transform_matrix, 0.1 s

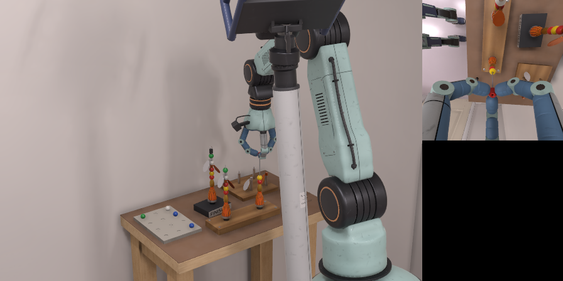R 415 -86 185, 0 0 -100, 90 -43 0, 9, tips 0 -13 132, 11 6 132, -12 6 132. Base. Camera -991 1041 937, 77 -53 -36, -57 -82 -2
matrix: 0.431 0.902 0.005 0.415 0.902 -0.431 0.002 -0.086 0.004 0.003 -1.000 0.185; gripper: 0.009; thumb: 0.000 -0.013 0.132; index: 0.011 0.006 0.132; middle: -0.012 0.006 0.132
base: 0.000 0.000 0.000

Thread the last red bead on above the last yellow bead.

matrix: 0.431 0.902 0.005 0.415 0.902 -0.431 0.002 -0.086 0.004 0.003 -1.000 0.182; gripper: 0.000; thumb: 0.000 -0.010 0.130; index: 0.007 0.005 0.129; middle: -0.008 0.004 0.130
